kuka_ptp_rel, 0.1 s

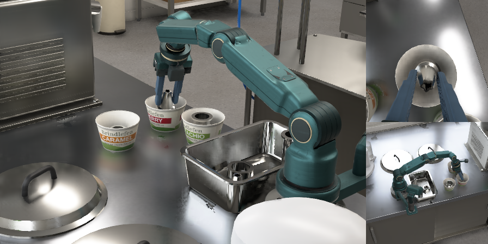R joints -3 61 40 -11 57 -152, 495 -49 75, 38 -14 -92, -35 -94 0, 31. Camera -610 762 640, 72 -56 -42, -61 -79 2

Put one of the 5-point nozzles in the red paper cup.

PTP_REL {A1 0.02, A2 0.07, A3 -0.03, A4 0.01, A5 -0.02, A6 0.00}
GRIP(44.4)
